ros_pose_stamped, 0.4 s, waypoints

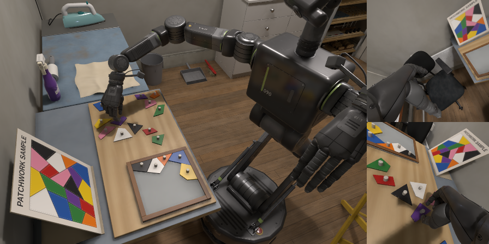R 525 -433 50, 0 0 -100, 76 65 0, 15, tips 14 26 125, 15 68 126, 7 43 74, -10 40 66, -22 39 60. L 389 279 397, 0 0 -100, -100 0 0, 96, tips 15 12 123, 21 -106 124, 4 -106 125, -13 -107 122, -28 -104 102. Camera 810 354 819, -45 -55 -71, -80 60 5
right_pose: {position: {x: 0.5248, y: -0.4330, z: 0.0499}, orientation: {x: -0.420, y: -0.907, z: -0.002, w: 0.001}}
right_gripper: {position: 0.0150}
right_thumb: {thumb_x: 0.0144, thumb_y: 0.0257, thumb_z: 0.1247}
right_index: {index_x: 0.0155, index_y: 0.0683, index_z: 0.1258}
right_middle: {middle_x: 0.0067, middle_y: 0.0431, middle_z: 0.0737}
right_ring: {ring_x: -0.0097, ring_y: 0.0401, ring_z: 0.0658}
right_little: {little_x: -0.0216, little_y: 0.0391, little_z: 0.0595}
left_pose: {position: {x: 0.3892, y: 0.2794, z: 0.3969}, orientation: {x: -0.708, y: 0.707, z: 0.000, w: 0.002}}
left_gripper: {position: 0.0960}
left_thumb: {thumb_x: 0.0151, thumb_y: 0.0120, thumb_z: 0.1231}
left_index: {index_x: 0.0211, index_y: -0.1057, index_z: 0.1242}
left_middle: {middle_x: 0.0040, middle_y: -0.1062, middle_z: 0.1253}
left_ring: {ring_x: -0.0125, ring_y: -0.1069, ring_z: 0.1215}
left_little: {little_x: -0.0281, little_y: -0.1044, little_z: 0.1022}

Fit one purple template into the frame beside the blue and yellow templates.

right_pose: {position: {x: 0.5246, y: -0.4321, z: 0.0450}, orientation: {x: -0.420, y: -0.907, z: -0.001, w: 0.000}}
right_gripper: {position: 0.0117}
right_thumb: {thumb_x: 0.0154, thumb_y: 0.0297, thumb_z: 0.1247}
right_index: {index_x: 0.0155, index_y: 0.0644, index_z: 0.1258}
right_middle: {middle_x: 0.0066, middle_y: 0.0431, middle_z: 0.0739}
right_ring: {ring_x: -0.0097, ring_y: 0.0400, ring_z: 0.0654}
right_little: {little_x: -0.0215, little_y: 0.0391, little_z: 0.0595}
left_pose: {position: {x: 0.3890, y: 0.2798, z: 0.3968}, orientation: {x: -0.708, y: 0.707, z: 0.000, w: 0.001}}
